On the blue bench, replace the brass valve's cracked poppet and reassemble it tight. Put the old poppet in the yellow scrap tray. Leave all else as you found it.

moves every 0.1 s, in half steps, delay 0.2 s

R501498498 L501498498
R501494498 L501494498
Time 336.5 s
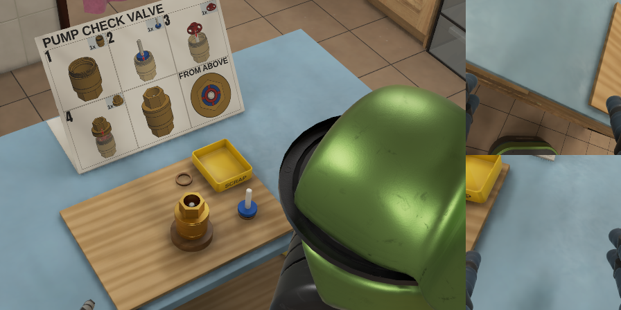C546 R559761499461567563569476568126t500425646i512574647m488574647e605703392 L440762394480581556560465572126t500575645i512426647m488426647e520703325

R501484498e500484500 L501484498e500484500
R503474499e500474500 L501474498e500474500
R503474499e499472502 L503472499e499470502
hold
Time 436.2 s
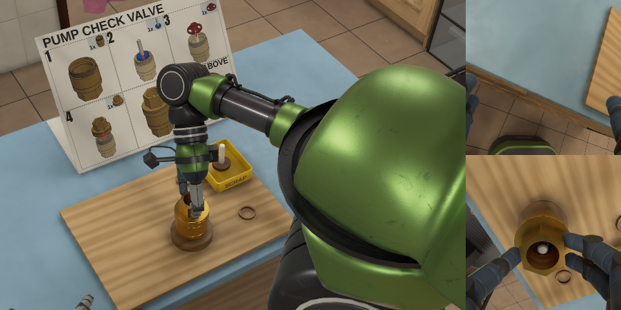C546 R491754465500600500479500598041t500470646i512528647m488528647e558681434 L440758394481581556560465572126t500575645i512426647m488426647e520699325

R502498501500502500500t500525491i500480494m500480494
R502498501500512500500t500524491i500481494
R502498501500532500500t500523492i500482495m500481495
R502498501502568501500
R502498501502604501500t500522492m500482495
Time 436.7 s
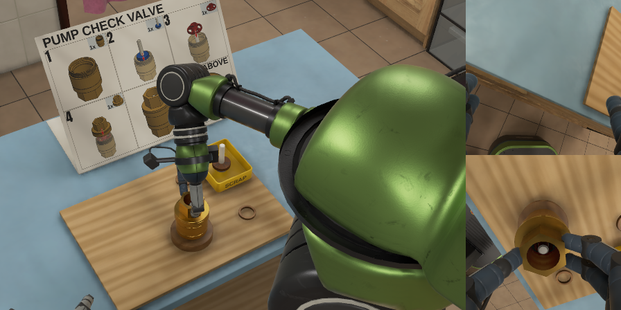C546 R492754465500600500480500598036t500473644i512526646m488526646e558681434 L440758394481581556560465572126t500575645i512426647m488426647e520699325

R502498501502630501500t500522493
R502498501499644502500t500521493i500484495
R502498501499650502500m500483495
R500500500500652504500
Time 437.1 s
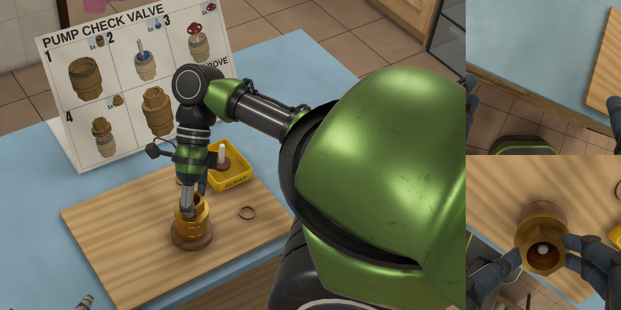C546 R491754465501600501526499597036t500473644i512526646m488526646e565686431 L440758394481581556560465572126t500575645i512426647m488426647e520699325

R500498500501652503500t500520494i500485496
R503498499503650504500
R502498501503644504500
R502498501503632504500t500515496i500488497m500488497
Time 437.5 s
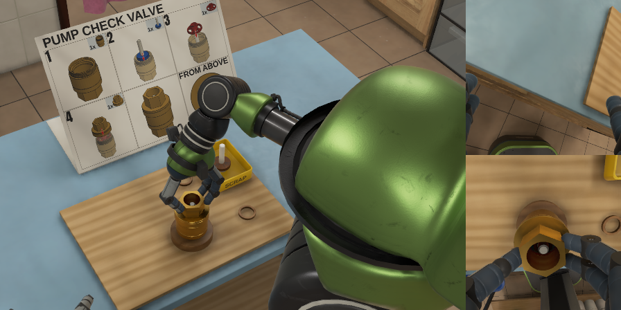C546 R491754465502600500588498547036t500473644i512526646m488526646e576693422 L439758394481581556560465572126t500575645i512426647m488426647e520699325

R500498500502598505500t500505499i500496499m500496499
R500498500503560504500t500499500i500501500m500501500
R502498501503518504500t500498500i500502500m500502500
R502498501502482501500t500497500i500503500m500503500
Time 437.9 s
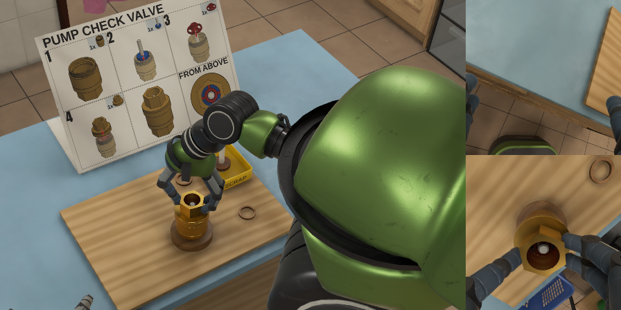C546 R491754465501600499597499476037t500472645i512526646m488527646e582696416 L439758394481581556560465572126t500575645i512426647m488426647e520699325

R504500502500440500500t500496500i500504500m500504500
R503500499500402500500t500495500i500506500m500505500
R503498499500376500500
R500498500499360502500t500497501
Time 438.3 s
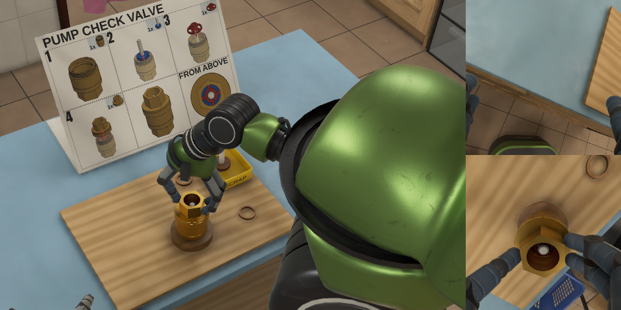C546 R492754465501600500598499478044t500469645i512529646m488530646e582696416 L440758394481581556560465572126t500575645i512426647m488426647e520699325

R499496502499354502500
R500496500496350503500m500501500
R500496500496350503500
R500496500496352500500
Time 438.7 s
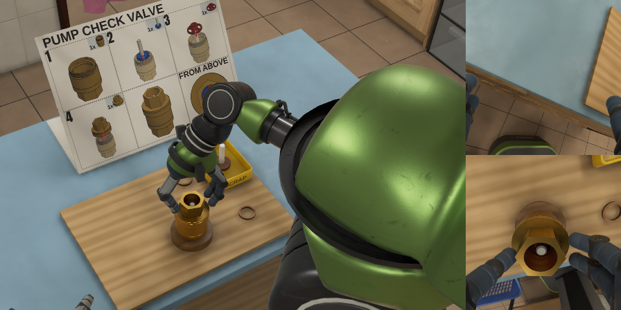C546 R492754465501600501588498547052t500464645i512534646m488534646e577693422 L440758394481581556560465572126t500575645i512426647m488426647e520699325

R499496497496360500500
R499494497496372498500t500504500i500496500m500496500
R502496496496402498500t500505500i500495500m500495500
R504496497498434499500t500505500
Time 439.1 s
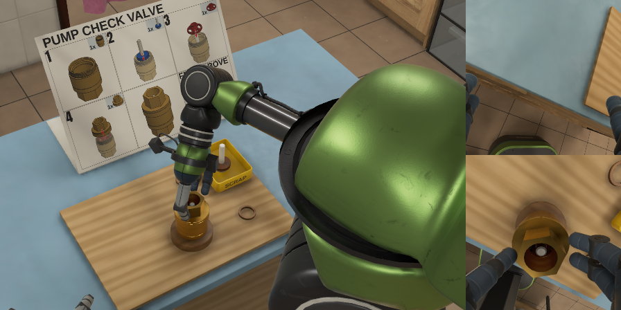C546 R492754466500600502535499594053t500464646i512534646m488534646e565686431 L440758394480581556560465572126t500575645i512426647m488426647e520699325

R504496497498464499500t500505500i500495500m500495500
Rt500505500i500495500m500495500
R503498499500506500500t500509498i500494499m500494499
R503500499500528500500t500520493i500486496m500485496
